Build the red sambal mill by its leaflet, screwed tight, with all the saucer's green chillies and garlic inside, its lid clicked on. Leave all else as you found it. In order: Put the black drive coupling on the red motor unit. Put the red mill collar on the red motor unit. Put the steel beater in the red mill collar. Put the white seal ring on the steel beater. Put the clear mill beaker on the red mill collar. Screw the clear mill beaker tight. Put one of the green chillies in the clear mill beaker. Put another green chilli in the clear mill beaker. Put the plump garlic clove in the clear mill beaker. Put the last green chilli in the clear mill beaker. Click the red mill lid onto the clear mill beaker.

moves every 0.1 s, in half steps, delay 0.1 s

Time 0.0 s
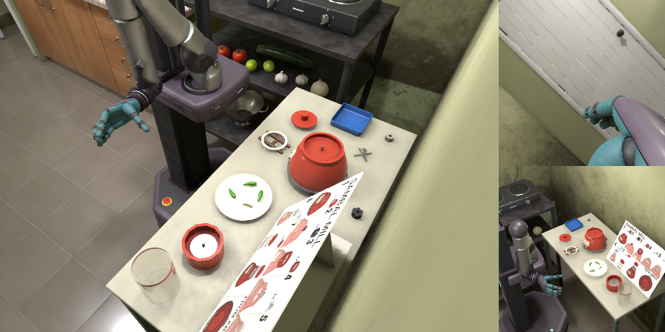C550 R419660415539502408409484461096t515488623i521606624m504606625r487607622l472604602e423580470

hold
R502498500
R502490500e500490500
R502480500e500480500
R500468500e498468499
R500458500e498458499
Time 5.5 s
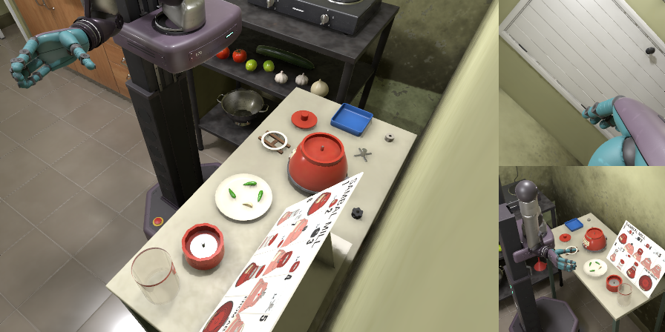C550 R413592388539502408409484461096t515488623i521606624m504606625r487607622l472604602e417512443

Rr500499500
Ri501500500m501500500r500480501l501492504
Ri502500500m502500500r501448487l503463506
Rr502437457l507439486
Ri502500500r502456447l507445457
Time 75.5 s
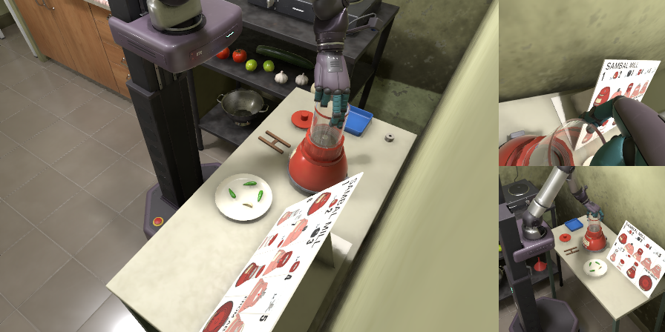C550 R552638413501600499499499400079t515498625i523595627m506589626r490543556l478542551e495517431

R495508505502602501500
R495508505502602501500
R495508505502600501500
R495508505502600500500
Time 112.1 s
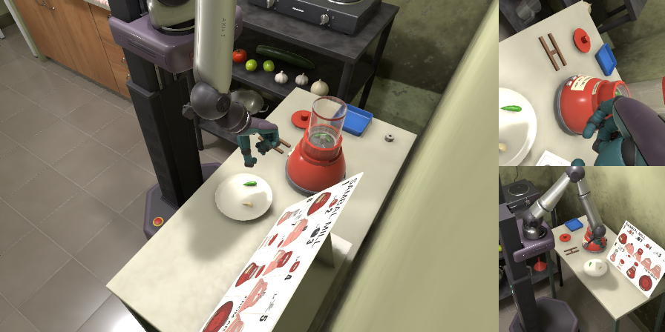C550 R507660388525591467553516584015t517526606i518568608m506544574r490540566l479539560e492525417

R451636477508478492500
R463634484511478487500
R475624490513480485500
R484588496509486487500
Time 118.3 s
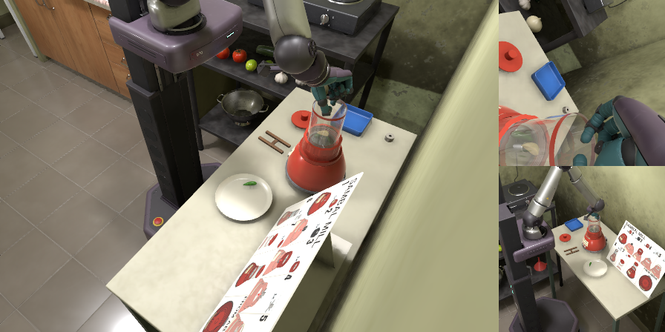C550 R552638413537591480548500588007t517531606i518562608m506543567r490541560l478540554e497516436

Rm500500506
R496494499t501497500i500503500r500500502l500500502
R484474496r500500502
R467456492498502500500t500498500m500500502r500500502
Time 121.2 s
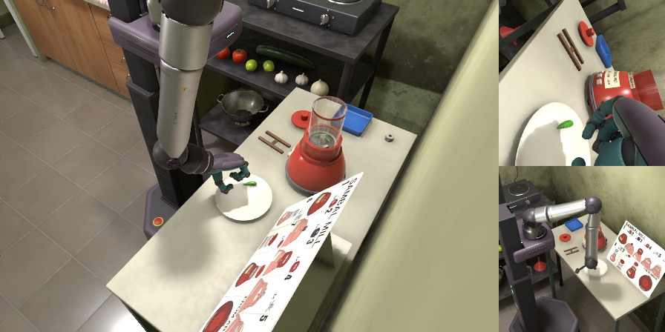C550 R494689394537590477569490571012t517527606i518567608m506543574r490540566l478539559e479559389

R522480523465460544500t500503499i500498499m500500499r500500499e596424571
R528484530469446541500t500500501i500500501m500500501r500500501l500500501
R527492526486438520500t500501499i500498499m500500499r500500499l500500499
R522502521510434498500t501503499i501496499m500500497r500500497l500500498
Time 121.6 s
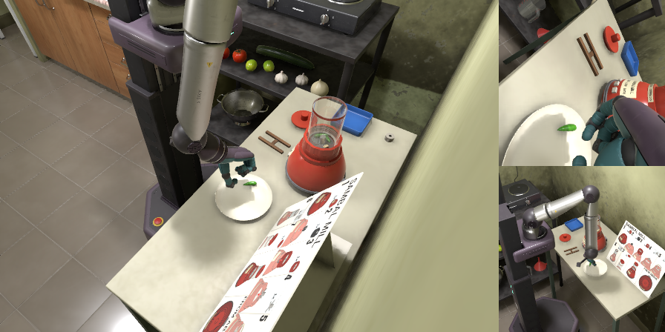C550 R497687396524592469555513582009t517530606i518565607m506543574r490540566l479539559e491550397

R513510511534438479500t501500500i500499500m500501500r500501500l500500501
R505516505549446471500i500501501m500500501r500500501l500500501
R498514500542464477500t500499501
R494508501525480485500r500500501
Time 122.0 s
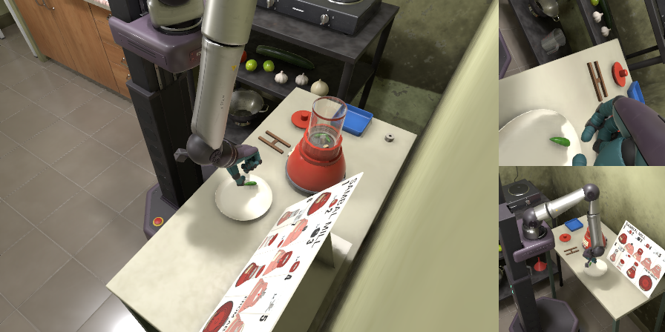C550 R500687399535592483529506596007t518531606i518563607m506544573r490540565l479539559e496555398

hold
hold
hold
hold
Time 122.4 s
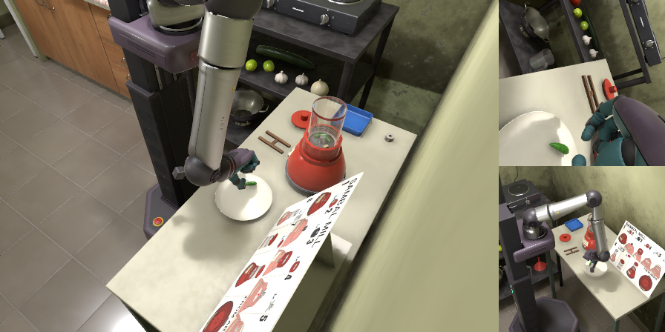C550 R500689400543590502517490598009t518530606i518564608m506543574r490540566l478539559e495561394

R508526508502492500500t500498500i500501500
R518548514502486500500
R524562515502486500500
R523556511
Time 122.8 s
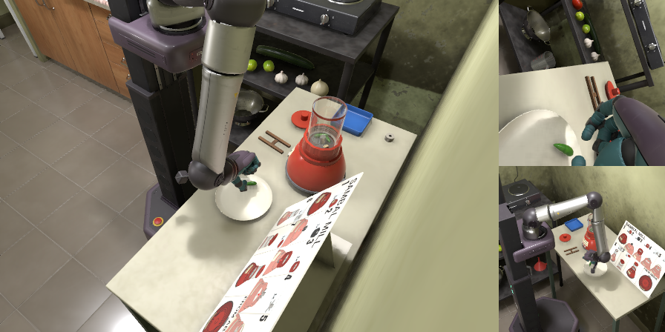C550 R501692401543590504514489598010t518529606i518565608m506543574r490540566l478539559e496564394

R518542506
R512528505
R507516502
hold
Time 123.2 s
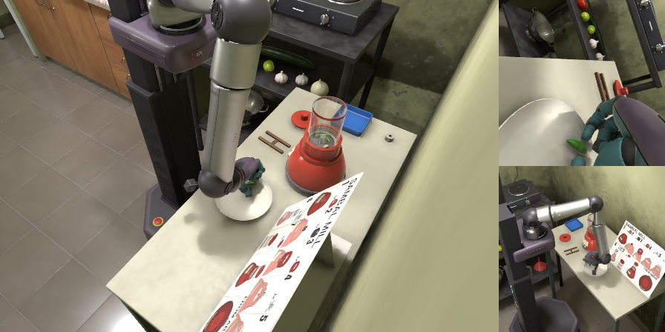C550 R505700402543590506510489599011t518528606i518565608m506543574r490540566l478539559e498571393

hold
Ri499501500
hold
Rt499500500
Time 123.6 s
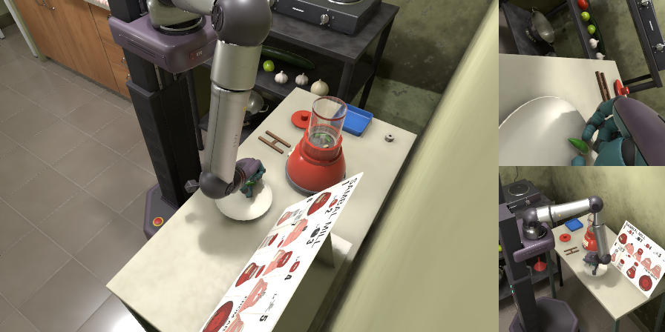C550 R505700402543590506510489599011t518529606i517565607m506543574r490540566l478539559e498572393

Rt499505500i500496500
R500502502498500500500t500505500
R500504502
Ri500496500
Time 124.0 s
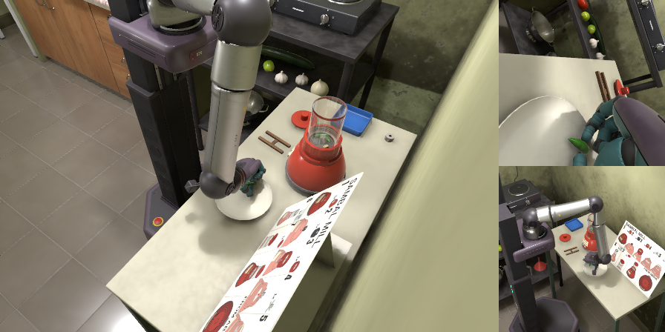C550 R505700402543590506510489599006t517533606i518563607m506543574r490540566l478539559e498572393

Ri500496500
R498504500498498500500t500501500i501495500
Rt500502500
Rt500503500i501495500
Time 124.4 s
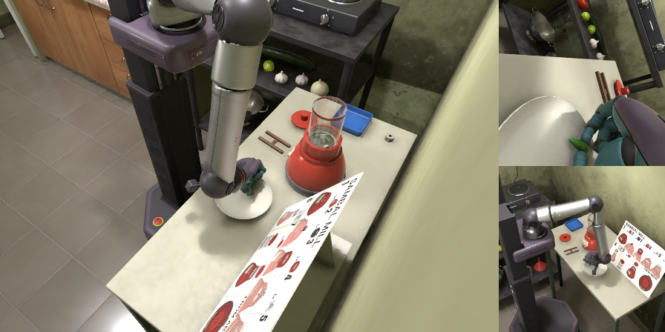C550 R505700402543590506510489599002t517534606i518560608m507543574r490540566l478539559e499572394

R499504502498500500500i500498501
Rt500499500i500499500r500500499
R500498502t500501498i500498498m500500497r500500497l501500498
R501470504498502500500
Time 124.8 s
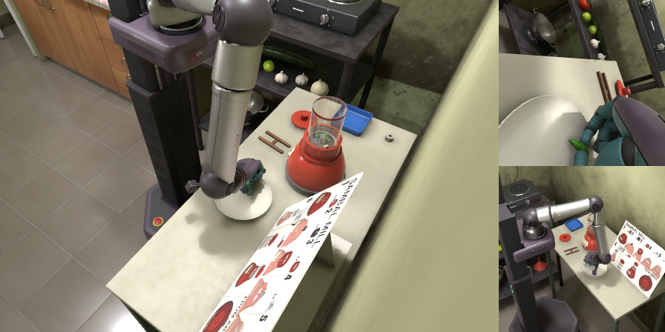C550 R505700402543590506509489599000t517535606i518557608m507543574r490540566l478539559e499572394

R503434503498504500500t501504499i501497499m500500497r500500497l501500497
R505394505496510501500m500500497r500500497
R508368506496514501500t500502500i500498500m500500497r500500497l500500498
R516354508495516503500m500500497l500501498
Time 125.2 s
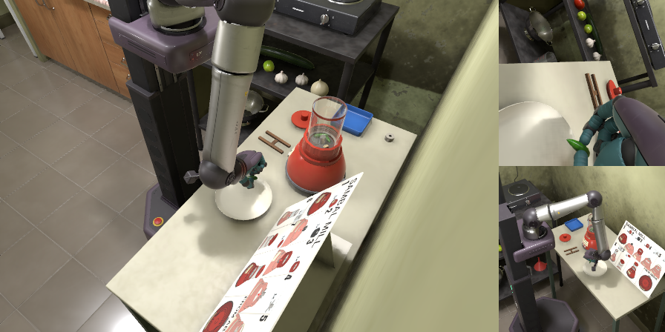C550 R506690402542591503512491599000t518535606i519557608m507544570r490540562l479539556e499564396

R524350513495518503500r500501498
R536350514495518503500
R546354518496520501500t501503499i501497498e481364591
R559360520496522501500i501496498l500500499
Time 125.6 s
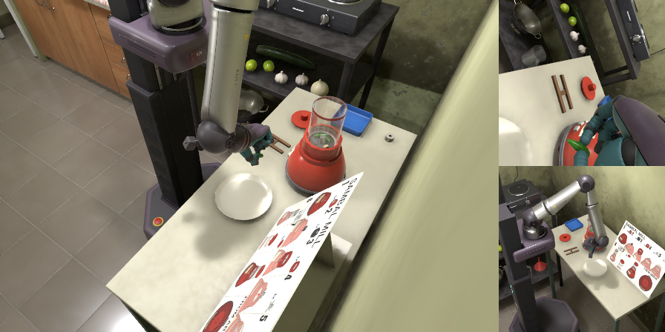C550 R510668403541591496522494597000t517535606i518557608m507544567r490541560l479540554e499542406

R567366522496522501500m500501499r499501499l500501499
R582374525494522501500m500501498
R595384526494520500500t500502499i500498499m500500499
R609398531494520500500m500500501
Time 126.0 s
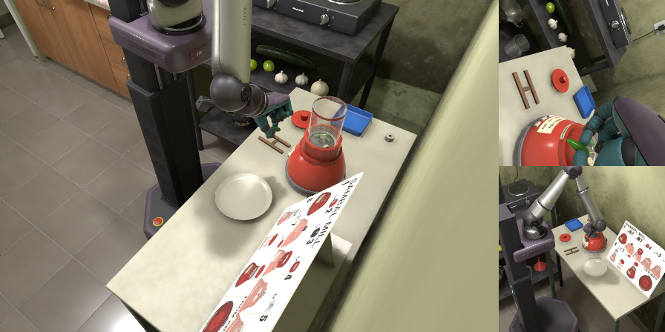C550 R521647406539592489533497594000t518535606i519557608m507544566r490542559l478541554e496523422

R619412532496520499500r500500501l501499501
R630432534496520499500
R632454533495518497500
R611496530495514497500
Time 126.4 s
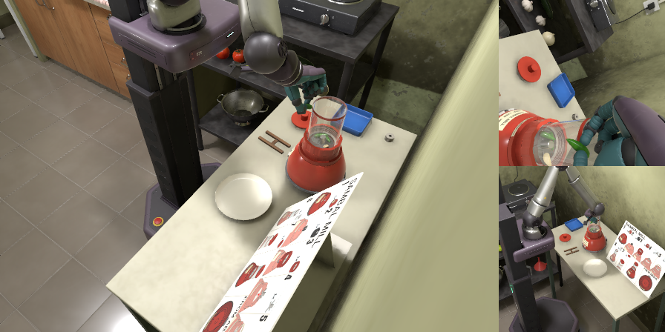C550 R537635410537591483542500591000t518535606i518557608m507544567r490541560l479540554e494513438

R580534521
R544542512i501497499
R520530505500502498500t500503499
Rr500500499
